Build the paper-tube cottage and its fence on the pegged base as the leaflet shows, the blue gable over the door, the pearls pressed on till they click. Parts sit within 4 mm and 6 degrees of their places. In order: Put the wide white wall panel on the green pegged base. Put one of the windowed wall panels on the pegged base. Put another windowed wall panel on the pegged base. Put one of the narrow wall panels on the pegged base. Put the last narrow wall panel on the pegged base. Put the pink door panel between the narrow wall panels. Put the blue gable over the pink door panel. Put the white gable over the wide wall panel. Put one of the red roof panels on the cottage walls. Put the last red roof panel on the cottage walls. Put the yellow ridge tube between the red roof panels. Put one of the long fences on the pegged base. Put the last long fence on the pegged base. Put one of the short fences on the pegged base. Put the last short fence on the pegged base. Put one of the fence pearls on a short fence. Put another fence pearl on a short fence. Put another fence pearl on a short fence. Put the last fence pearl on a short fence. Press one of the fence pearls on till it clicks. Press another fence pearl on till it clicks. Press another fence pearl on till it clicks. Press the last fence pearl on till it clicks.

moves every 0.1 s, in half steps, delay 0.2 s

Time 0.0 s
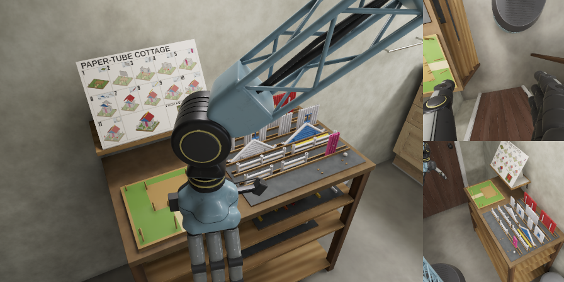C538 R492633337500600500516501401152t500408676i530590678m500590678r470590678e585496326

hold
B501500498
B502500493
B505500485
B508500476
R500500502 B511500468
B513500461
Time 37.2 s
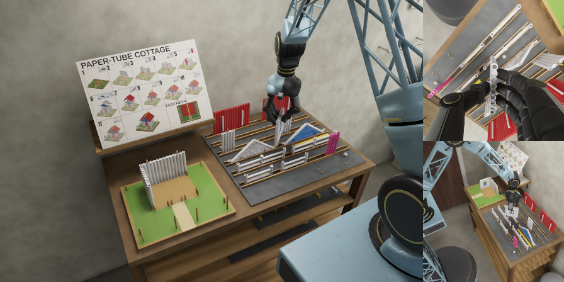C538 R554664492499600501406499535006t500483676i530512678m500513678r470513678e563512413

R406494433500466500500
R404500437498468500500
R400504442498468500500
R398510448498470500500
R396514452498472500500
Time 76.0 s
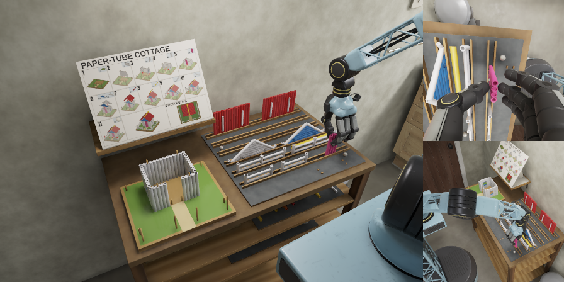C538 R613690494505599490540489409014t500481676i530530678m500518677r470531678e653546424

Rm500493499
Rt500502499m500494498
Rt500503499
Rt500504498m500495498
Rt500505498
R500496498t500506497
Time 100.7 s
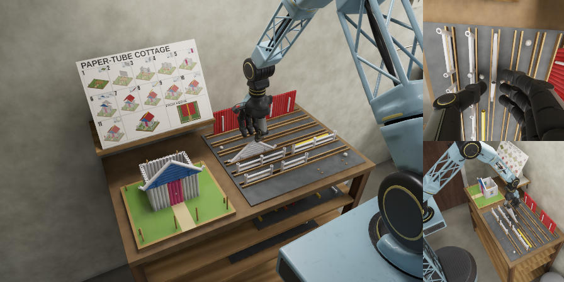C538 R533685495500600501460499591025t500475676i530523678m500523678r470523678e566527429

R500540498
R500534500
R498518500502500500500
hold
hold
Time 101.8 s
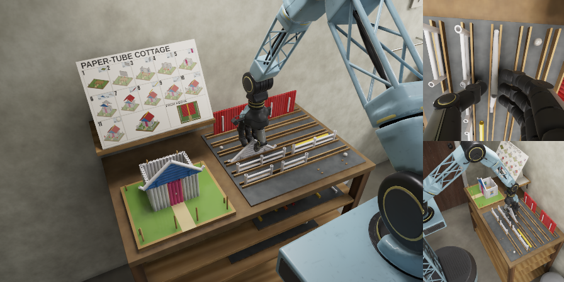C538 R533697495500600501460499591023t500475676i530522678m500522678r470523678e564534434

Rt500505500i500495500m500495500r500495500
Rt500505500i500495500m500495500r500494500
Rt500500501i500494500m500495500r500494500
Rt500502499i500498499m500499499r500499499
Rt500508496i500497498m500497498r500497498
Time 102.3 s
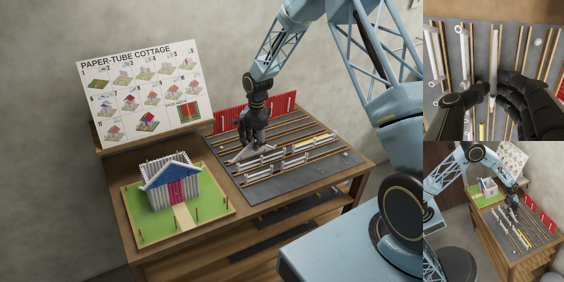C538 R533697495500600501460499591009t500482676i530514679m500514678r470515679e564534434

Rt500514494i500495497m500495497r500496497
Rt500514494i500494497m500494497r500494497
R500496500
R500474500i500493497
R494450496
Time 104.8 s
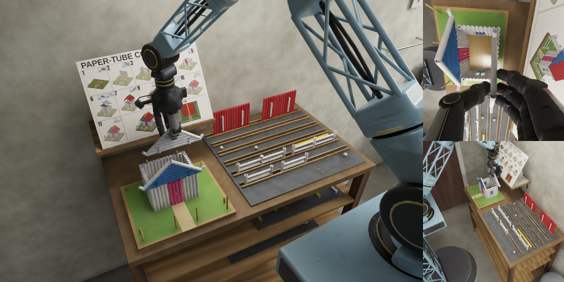C538 R456657463500600501460499592007t500484675i530513678m500514677r470514678e529521404

R490520498
R498508500
hold
hold
hold
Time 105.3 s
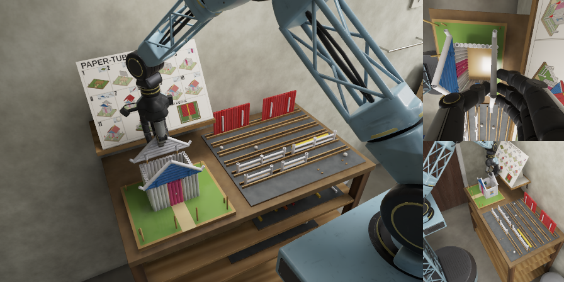C538 R447661460500600501460499592007t500484675i530513678m500514677r470514678e524525405

R500500500
R500502502
R498506506502500500500
R498510508
R498510506502502502500
R500510502
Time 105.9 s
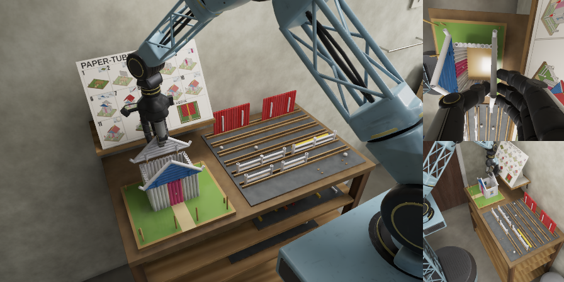C538 R447661461500600501460499592007t500484675i530513678m500514677r470514678e524526405

R502510500
R500512500
R500512500
R500512500
R500512500
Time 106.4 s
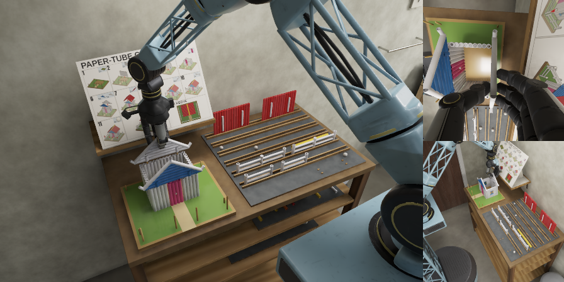C538 R447664462499600502461498592007t500484675i530513678m500514677r470514678e523527406

R500512500
R500508500
hold
hold
Rt500510496i500495498m500495498r500494498
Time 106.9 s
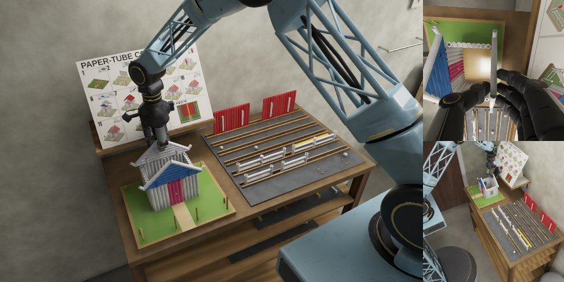C538 R447667462499600502461498592007t500484675i530513678m500514677r470514678e522528407

Rt500504498i500498499m500498499r500498499
Rt500499500i500501500m500501500r500501500
hold
Rt500499500i500501500m500501500r500501500
Rt500499500i500501500m500501500r500501500
Rt500497500i500503500m500503500r500503500
Rt500493500i500507500m500507500r500507500
Rt500493500i500507500r500507500
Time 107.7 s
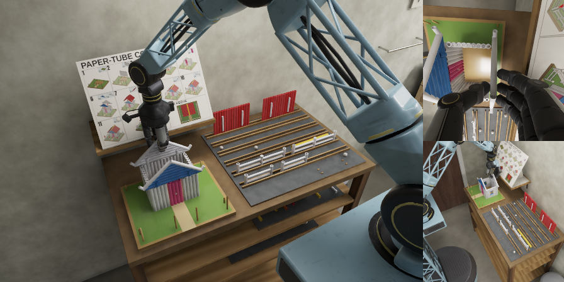C538 R447667462499600502461498592011t500482675i530515678m500516678r470516678e522528407

Rt500495500
Rm500503500
hold
R500496500i500501500
R502476500
R506450502
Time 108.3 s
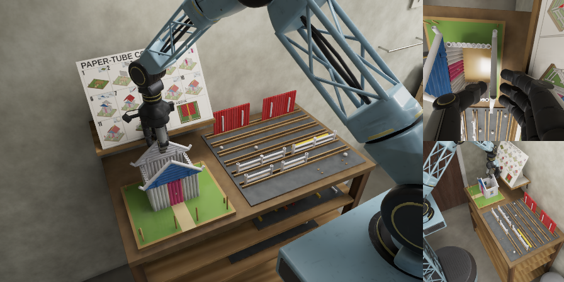C538 R447667462499600502461498592025t500475675i530522678m500523678r470523678e522528407

R524438513502500500500
R547442528
R572454543502500500500
R586460553
R592466555502500502500
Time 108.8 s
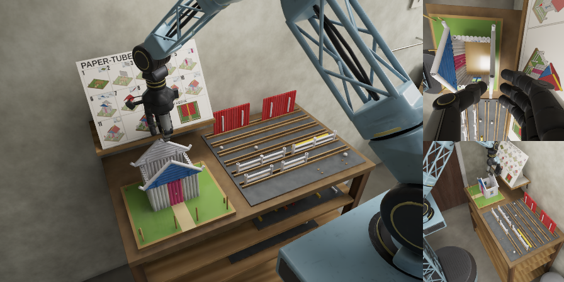C538 R453655465499600504461496592025t500475675i530523678m500523678r470523678e528522404

R594468555504500502500
R594474557504500502500
R592478559504500502500
R590488565506500502500
R590494567508500502500
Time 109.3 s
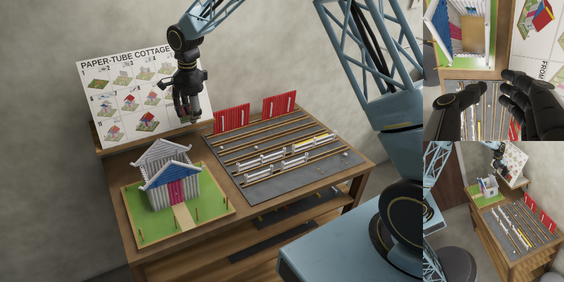C538 R476647479497600506460493592025t500475675i530523678m500523678r470523678e543514406

R588502567508500502500
R587508569508500504500
R585518571510500504500
R581522573512500506500
R579526573512500506500
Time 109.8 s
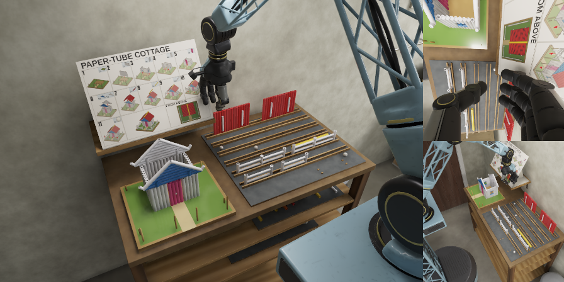C538 R499647497494599513460486591025t500475675i530523678m500523678r470523678e555512409

R581528573512500506500
R581528573512500504500
R581528573512500504500e549522538
R579526573512500506500
R581528573512500506500
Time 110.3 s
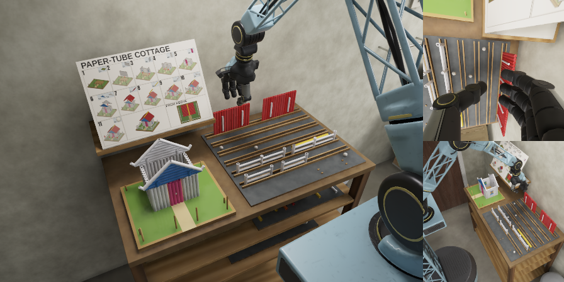C538 R519654515491597523461476589025t500475675i530523678m500523678r470523678e565515418

R581526573512500506500
R577528571512500506500
R579528573512500506500
R581530573512500506500
R579528573512500506500
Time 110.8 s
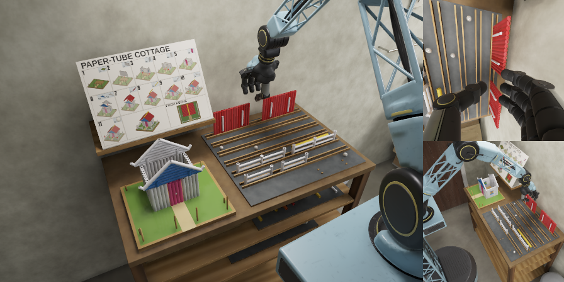C538 R539661534486594532462465586025t500475675i530523678m500523678r470523678e579523428

R579528573512500506500
R581528573512500506500
R579528573512502506500
R574526567512502506500
R564528562512500506500
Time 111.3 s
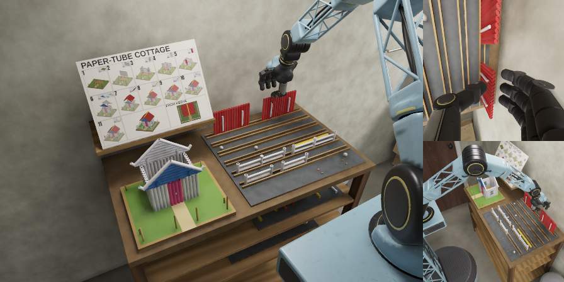C538 R558668551483590540463457582025t500475675i530523678m500523678r470523678e595534437

R546532542
R525538521504500502500
R504526506
R500510500
R500500500502500500500
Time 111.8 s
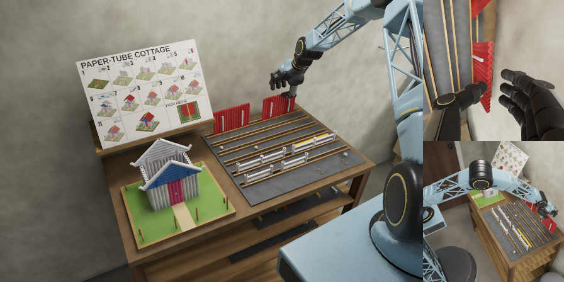C538 R572676565480587546465450579025t500475675i530523678m500523678r470523678e608546443

hold
hold
R498520500
R500540500
R500554500498500500500
